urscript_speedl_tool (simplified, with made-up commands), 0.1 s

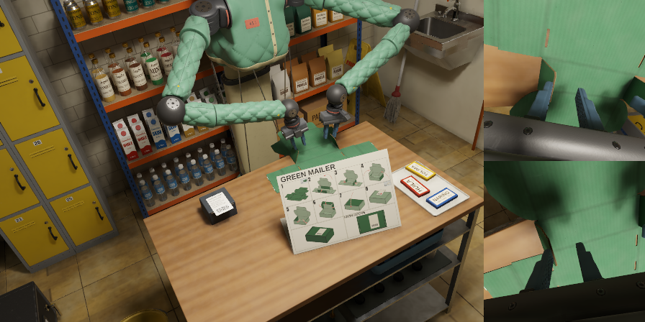R 89 1175 1551, 16 99 5, 94 -17 30, 36. L 236 1175 1596, -17 98 -6, -94 -18 -30, 36. Base. Camera 2058, -9 62 78, 99 15 0

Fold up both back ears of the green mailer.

right: speedl(in_tool([-0.007, 0.039, 0.106, -0.22, 0.00, -0.01]), a=5)
right: rq_move(198)
left: speedl(in_tool([0.006, 0.040, 0.106, -0.22, -0.02, 0.00]), a=5)
left: rq_move(199)
set_base([0.000, 0.000, 0.00])
